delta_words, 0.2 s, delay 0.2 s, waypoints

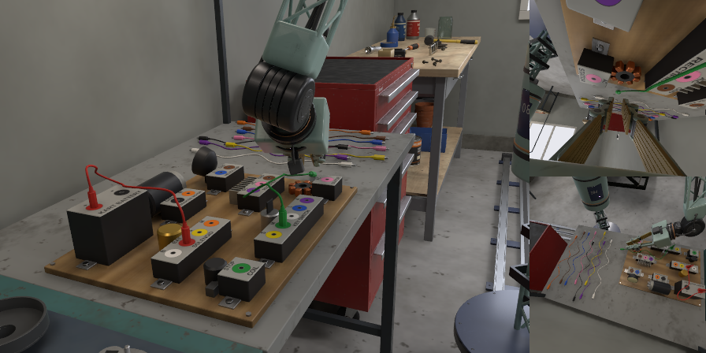R 78 326 999, 19 55 82, -97 0 22, 22. Base. Camera 397, -2 34 94, 100 5 0

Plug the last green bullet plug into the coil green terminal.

R right 2 down 4 away 11 tipnear 5 cw 3 tipleft 2 B500500500
